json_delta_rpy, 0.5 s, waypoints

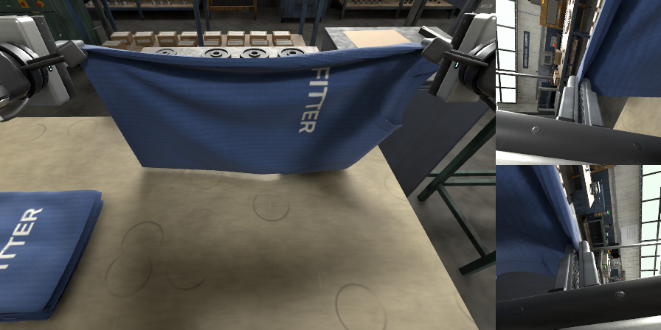R 550 -322 1171, 98 0 -21, 21 0 98, 4. L 544 302 1171, 98 -1 -21, -21 0 -98, 3. Base. Head 0 49. Camera 118 0 1346, 66 0 -75, 0 -100 0

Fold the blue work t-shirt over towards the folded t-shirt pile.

{"right": {"position": {"x": -14.2, "y": -0.9, "z": -13.1}, "rotation": {"roll": 0.1, "pitch": -2.0, "yaw": 0.1}, "grip": 0.02}, "left": {"position": {"x": -14.2, "y": 1.2, "z": -13.5}, "rotation": {"roll": 0.1, "pitch": -1.9, "yaw": 0.4}, "grip": 0.01}, "base": {"forward": -0.5, "left": 0.0, "turn_left": 0.0}, "head": {"pan": 0.0, "tilt": 0.5}}
